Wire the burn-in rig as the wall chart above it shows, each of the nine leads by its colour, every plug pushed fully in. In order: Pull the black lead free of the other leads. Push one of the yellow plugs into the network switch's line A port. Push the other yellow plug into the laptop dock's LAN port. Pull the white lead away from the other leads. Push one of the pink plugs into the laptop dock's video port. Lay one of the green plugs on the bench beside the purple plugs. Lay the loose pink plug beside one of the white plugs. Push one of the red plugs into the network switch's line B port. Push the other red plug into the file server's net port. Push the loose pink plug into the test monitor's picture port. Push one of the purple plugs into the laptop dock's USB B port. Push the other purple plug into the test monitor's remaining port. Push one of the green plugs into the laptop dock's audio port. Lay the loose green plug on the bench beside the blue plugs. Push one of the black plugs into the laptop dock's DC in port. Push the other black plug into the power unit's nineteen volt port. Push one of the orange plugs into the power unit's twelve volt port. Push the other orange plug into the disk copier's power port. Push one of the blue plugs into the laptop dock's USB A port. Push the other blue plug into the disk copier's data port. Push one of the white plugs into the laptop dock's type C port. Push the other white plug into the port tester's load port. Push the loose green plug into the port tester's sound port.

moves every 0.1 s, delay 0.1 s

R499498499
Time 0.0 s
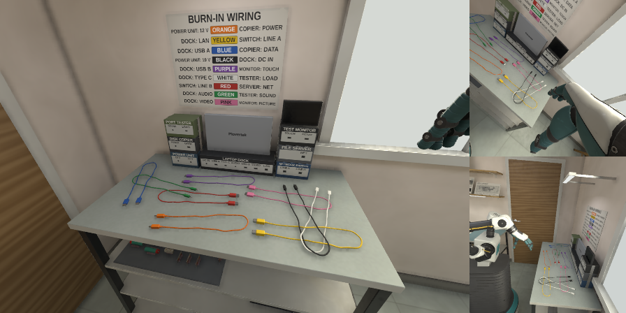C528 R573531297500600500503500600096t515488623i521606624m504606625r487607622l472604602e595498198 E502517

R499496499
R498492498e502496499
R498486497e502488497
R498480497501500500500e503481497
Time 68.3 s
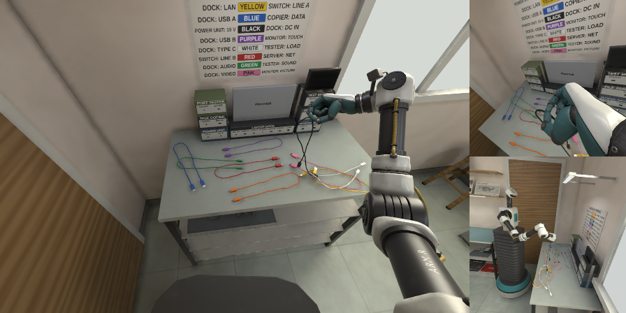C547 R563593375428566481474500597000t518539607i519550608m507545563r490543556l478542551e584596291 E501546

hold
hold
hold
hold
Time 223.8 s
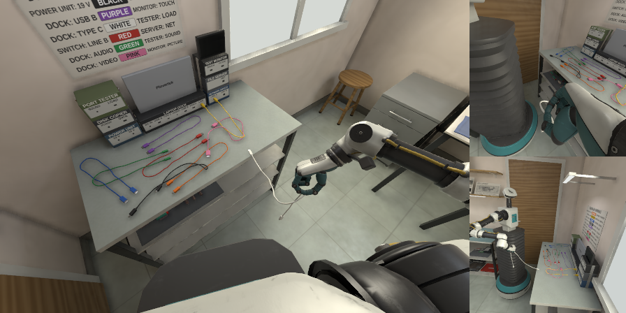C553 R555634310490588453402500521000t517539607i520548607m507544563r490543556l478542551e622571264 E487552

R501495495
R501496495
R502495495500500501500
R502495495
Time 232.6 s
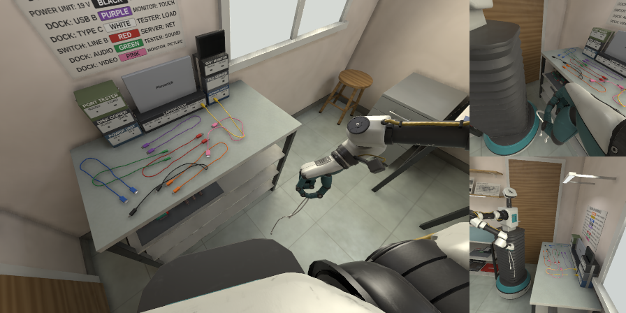C553 R556632306490588453402500520000t517539607i520548607m507544563r490543556l478542551e618539276 E487552

hold
hold
hold
hold
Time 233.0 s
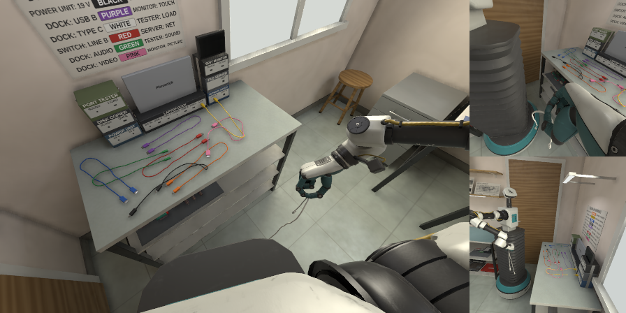C553 R556632306490588453402500520000t517539607i520548607m507544563r490543556l478542551e618539276 E487552

hold
hold
hold
hold
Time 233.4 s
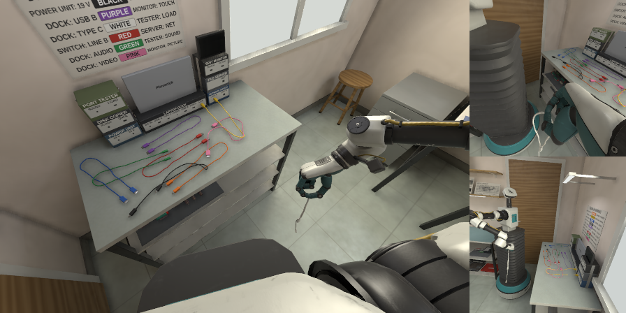C553 R556632306490588453402500520000t517539607i520548607m507544563r490543556l478542551e618539276 E487552

hold
hold
hold
hold
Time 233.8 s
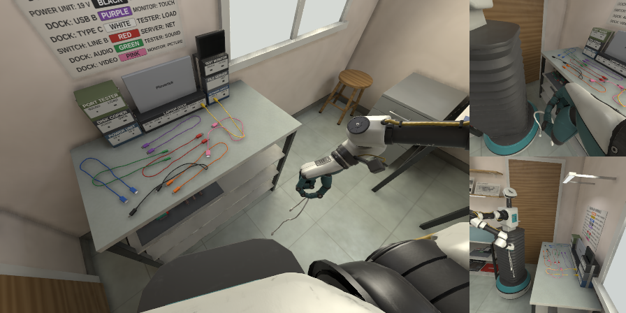C553 R556632306490588453402500520000t517539607i520548607m507544563r490543556l478542551e618539276 E487552

hold
hold
hold
hold
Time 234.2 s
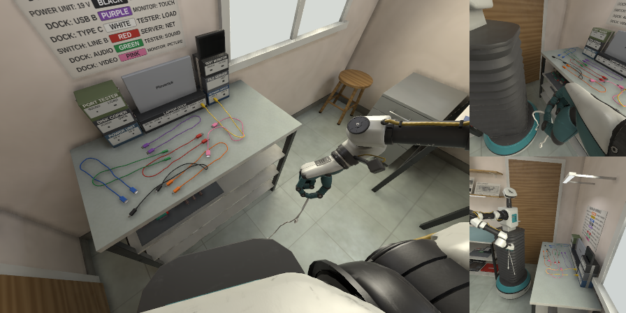C553 R556632306490588453402500520000t517539607i520548607m507544563r490543556l478542551e618539276 E487552

hold
hold
hold
hold
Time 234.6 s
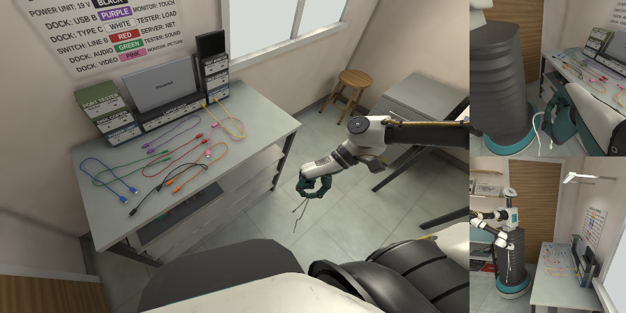C553 R556632306490588453402500520000t517539607i520548607m507544563r490543556l478542551e618539276 E487552

hold
hold
hold
hold
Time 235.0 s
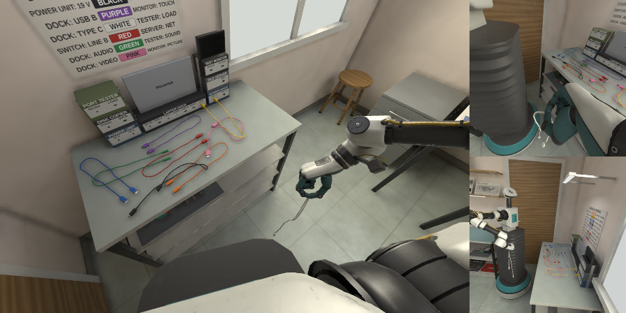C553 R556632306490588453402500520000t517539607i520548607m507544563r490543556l478542551e618539276 E487552

hold
hold
hold
hold
